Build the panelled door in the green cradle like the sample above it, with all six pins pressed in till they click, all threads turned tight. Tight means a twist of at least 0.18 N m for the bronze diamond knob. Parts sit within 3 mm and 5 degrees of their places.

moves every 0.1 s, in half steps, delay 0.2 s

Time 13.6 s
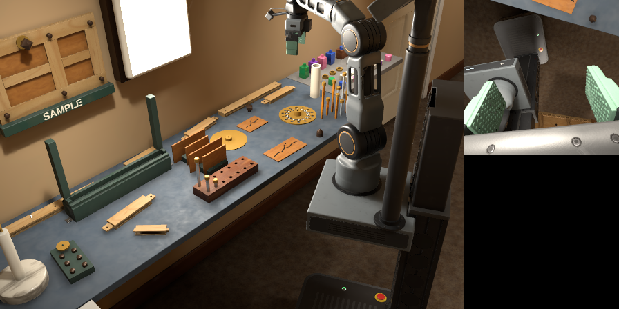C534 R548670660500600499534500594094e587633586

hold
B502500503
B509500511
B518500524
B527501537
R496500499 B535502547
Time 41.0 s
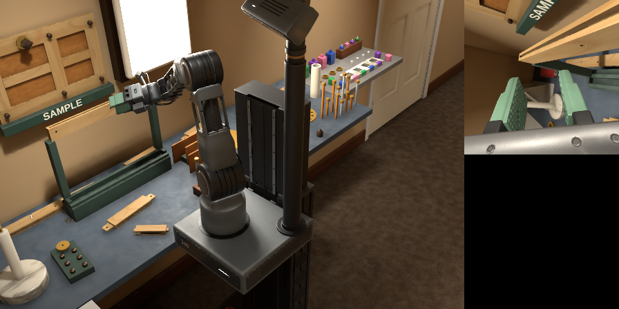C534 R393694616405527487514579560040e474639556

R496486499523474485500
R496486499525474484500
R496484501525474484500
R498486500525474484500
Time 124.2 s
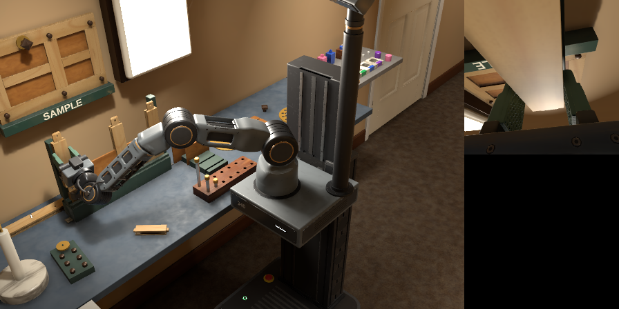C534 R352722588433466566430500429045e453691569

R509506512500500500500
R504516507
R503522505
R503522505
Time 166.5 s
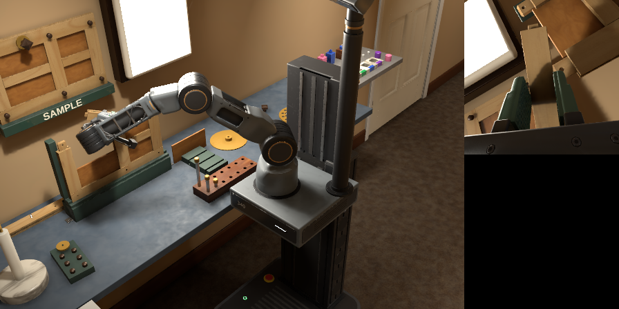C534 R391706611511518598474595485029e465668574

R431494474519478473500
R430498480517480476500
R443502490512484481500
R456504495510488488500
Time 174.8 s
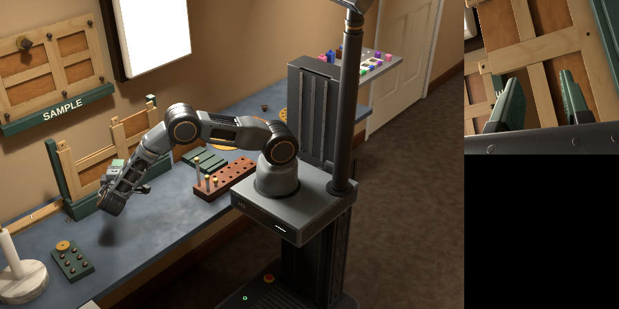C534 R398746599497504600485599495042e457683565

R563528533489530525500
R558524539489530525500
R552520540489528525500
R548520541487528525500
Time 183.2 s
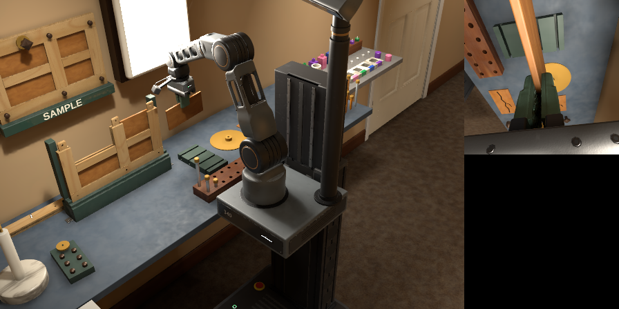C534 R442722657503600505427499568005e489644591

B568500501
B570500501
B571500501
B570500501
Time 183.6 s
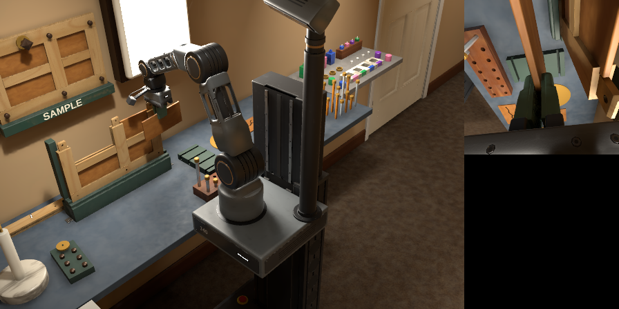C534 R422722637503600505427499568005e469644570

B569500501
B566500501
B562500501
B557500501
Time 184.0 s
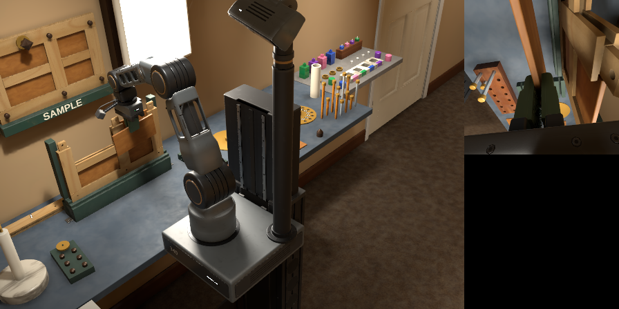C534 R403722618503600505427499568005e453644554

B550500501
B544500501
B535500501
B527500501
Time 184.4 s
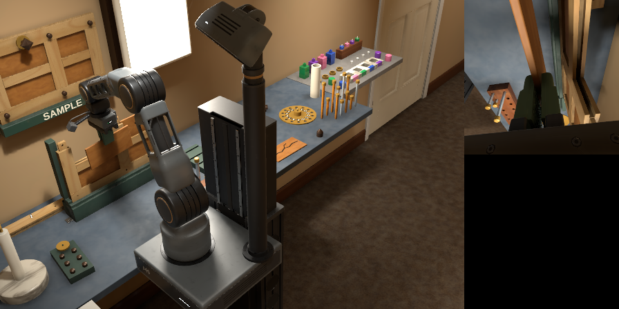C534 R383722599503600505426499568005e432644534

B517500500
B508500500
hold
hold
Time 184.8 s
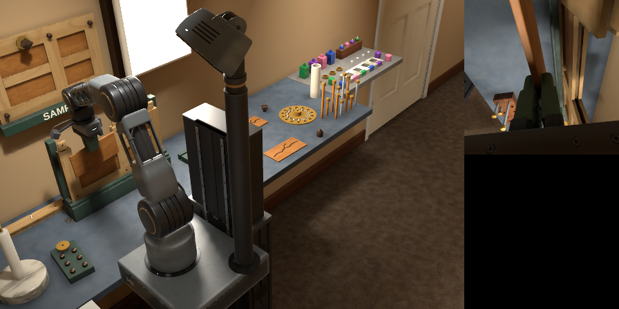C534 R376722592503600505426499568005e427644528

R503480503
R502458510
R502428520498502498500
R499404531494502499500
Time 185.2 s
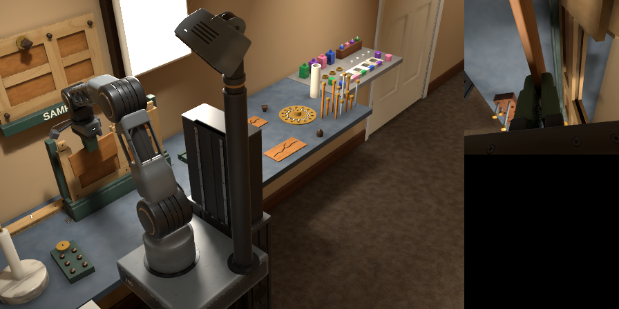C534 R376719592503600505426499568005e427643527

R491398541494504501500
R484402549494504501500
R475418555495504503500
R471446553497502505500
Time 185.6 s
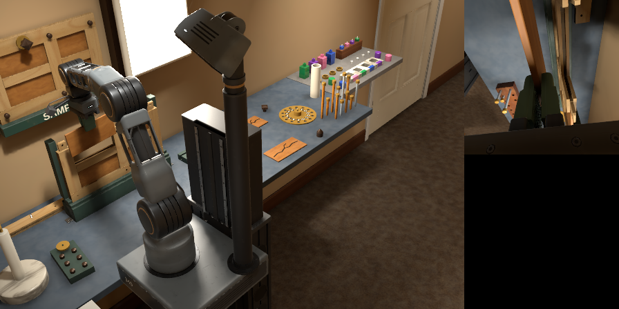C534 R376702598503600502428501569005e426645530

R473484545
R478514531
R487518515
R495508505500502502500
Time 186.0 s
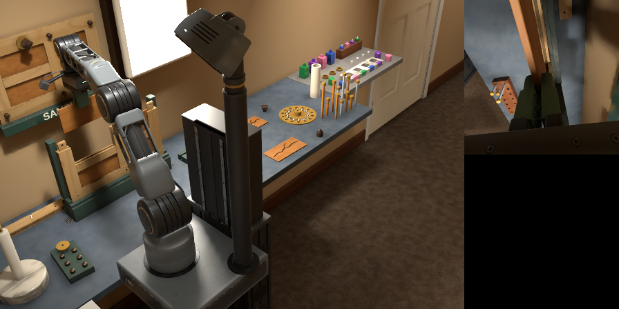C534 R370691610500600499429501570005e419654543

hold
R500500500500500500500
hold
hold
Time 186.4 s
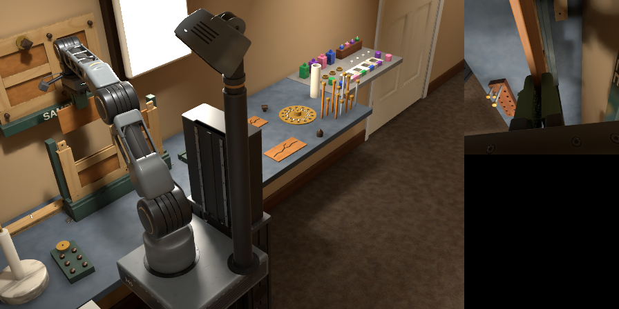C534 R369692611500600499429500571005e418654543

hold
hold
R500498498
hold
hold
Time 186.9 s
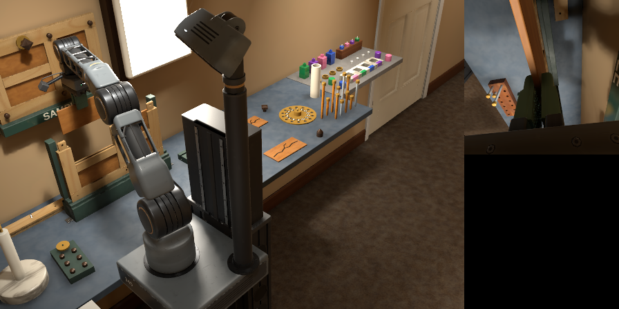C534 R369692611500600499429501570005e418654543

hold
R508506490
R516516480
R515536482
R507554492498500500500
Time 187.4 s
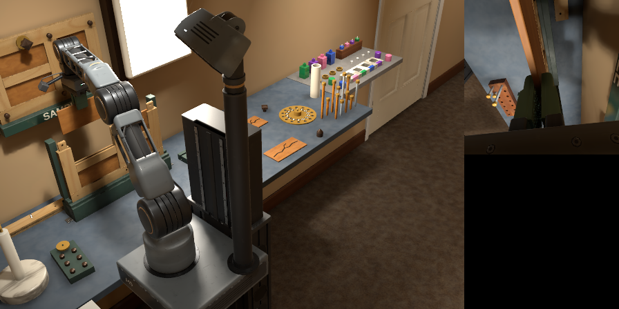C534 R369693610500600499429501570005e419653542

R500552500
R500534500
R502516500
hold
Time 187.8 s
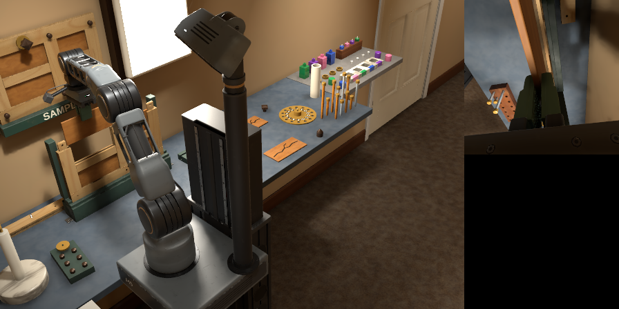C534 R371703608500600498429501570005e421651540

R500500500
hold
R500504500
R500528500
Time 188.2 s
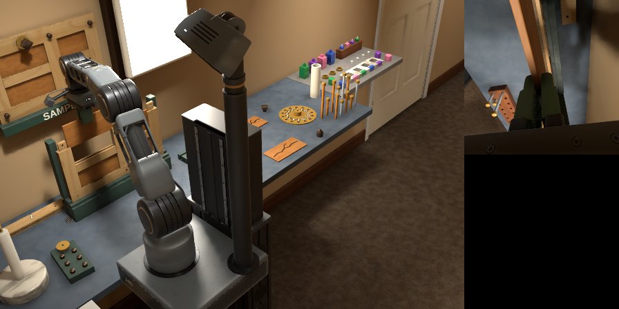C534 R371704608500600498429501570005e421651540

R500554500
R500566498
R500562498
R500546498
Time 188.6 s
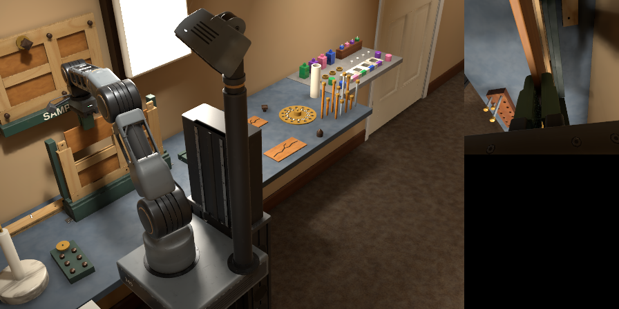C534 R371712608500600498429501570005e421651540

R500526500
R500518500
R500516500
R500510500
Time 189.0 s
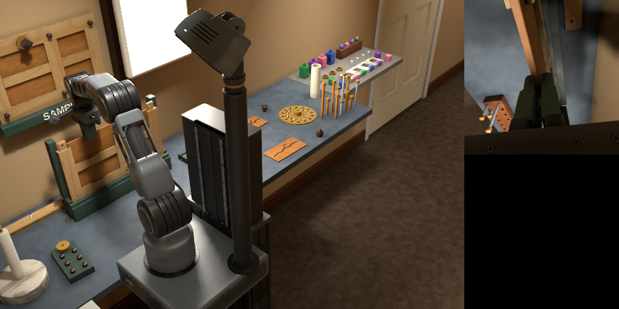C534 R371721607500600498429501570005e420652541

hold
hold
R500502500500500500517
hold
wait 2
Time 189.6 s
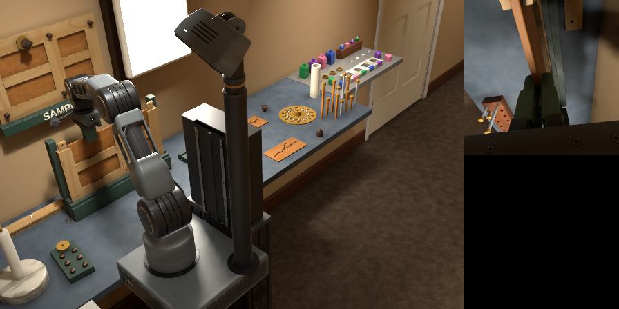C534 R371722607500600498429501570005e420652541

hold
hold
hold
hold
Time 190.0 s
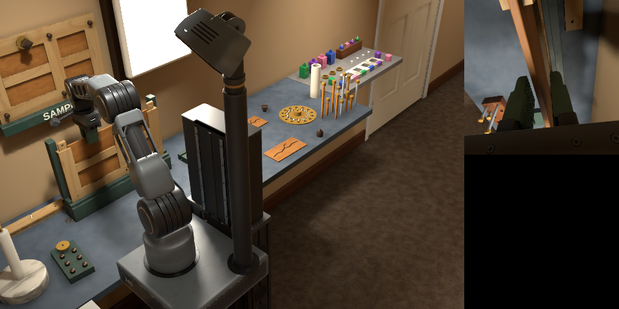C534 R371723607500600498429501570022e420652542

R500482500
R500460498
R490438494
R477426487500500500538
R460416476
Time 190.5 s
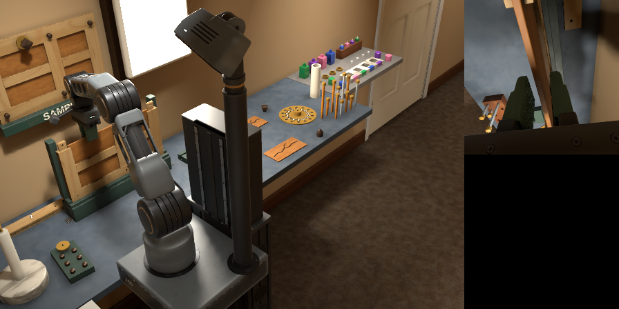C534 R371717607500600498429501570022e420651540

R450410466
R442414457500502502500
R438420450503508503500
R434426443503518505500
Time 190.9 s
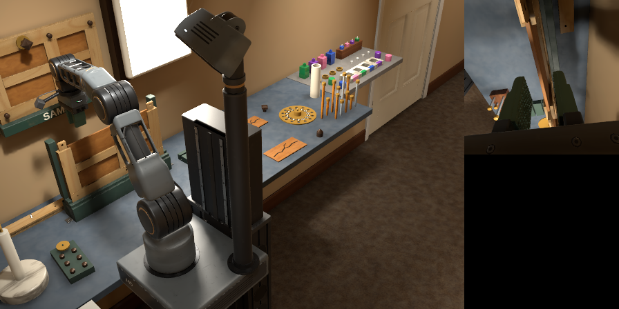C534 R362699602500600499429501571037e417651538

R431434437506526507500
R428444432508530507500
R424454424508532507500
R425468420506532507500
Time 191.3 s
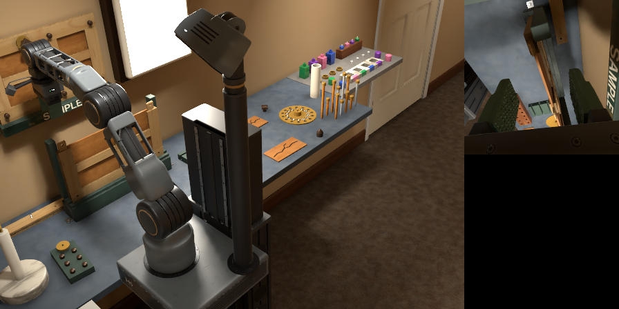C534 R348684590496600503440495580060e412652533

R427482418506532507500
R428496415506530507500
R430508413507528505500
R434522414507526503500
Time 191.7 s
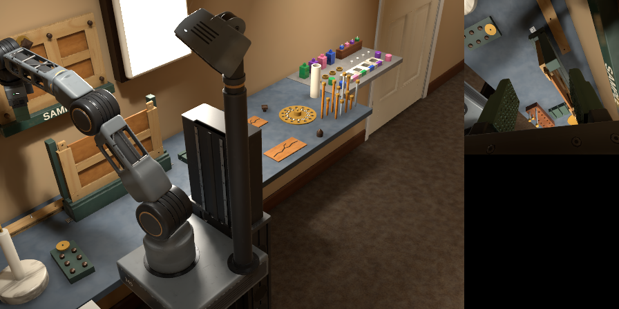C534 R334678575493599509458489590060e407653528

R437536416504522501500
R442550421502518500500
R444562422502516498500
R450572429503510497500
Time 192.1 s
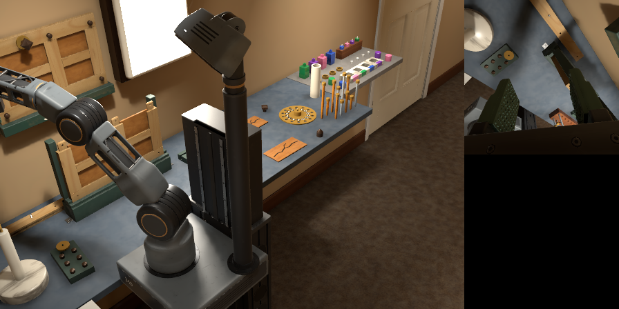C534 R319682556494599515476484596060e399655521

R455580436503506495500
R464590446501502494500
R470598455500496490500
R477604468499492488500
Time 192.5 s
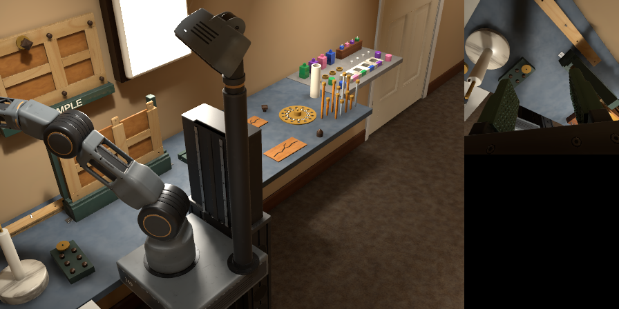C534 R309697541498598518484482597060e392661515

R481608480499488488500
R491612496497484488500
R499612513497480486500
R507606531499478484500
